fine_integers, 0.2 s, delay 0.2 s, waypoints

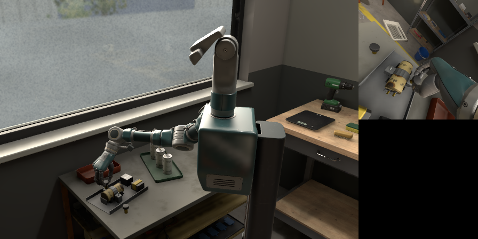R 572 -329 895, 0 -1 -100, 47 88 -1, 20, tips 16 29 123, 24 64 125, 6 64 125, -10 42 57, -21 41 52. Base. Camera 31 972 1800, 14 -91 -39, -99 -16 1
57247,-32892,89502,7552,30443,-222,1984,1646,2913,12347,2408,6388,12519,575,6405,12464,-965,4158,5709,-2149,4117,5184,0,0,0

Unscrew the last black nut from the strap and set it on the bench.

57321,-32950,89492,2679,31343,-152,519,1636,3943,12080,2302,5803,12330,578,5820,12216,-973,4164,5694,-2157,4239,5067,-14,-30,-2
